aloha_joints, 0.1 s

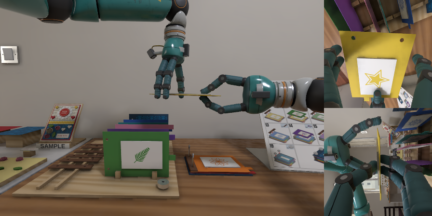R joints 89 8 -19 43 115 -71 100, 583 202 214, -21 98 0, 1 1 -100, 0, tips 0 -8 145, 12 9 146, -12 9 147. L joints 120 73 -80 83 -76 98 46, 564 295 218, -1 3 -100, 99 16 0, 126, tips 0 73 146, 12 -72 146, -12 -71 147. Torso joints 399. Base. Head 36 4. Camera 172 53 211, 81 58 -8, 58 -81 0
[2.087, 1.281, -1.389, 1.453, -1.335, 1.705, 0.804, 1.00, 0.000, 0.073, 0.146, 0.012, -0.072, 0.146, -0.012, -0.071, 0.147, 1.560, 0.131, -0.323, 0.747, 1.999, -1.245, 1.745, 0.00, 0.000, -0.008, 0.145, 0.012, 0.009, 0.146, -0.012, 0.009, 0.147, 0.399, 0.000, 0.000, 0.000, 0.620, 0.077]

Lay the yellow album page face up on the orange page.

[2.087, 1.281, -1.388, 1.453, -1.335, 1.705, 0.804, 0.98, 0.000, 0.069, 0.146, 0.012, -0.067, 0.146, -0.012, -0.067, 0.147, 1.560, 0.131, -0.323, 0.746, 2.000, -1.245, 1.745, 0.00, 0.000, 0.005, 0.139, 0.012, -0.001, 0.142, -0.012, -0.002, 0.142, 0.399, 0.000, 0.000, 0.000, 0.619, 0.077]
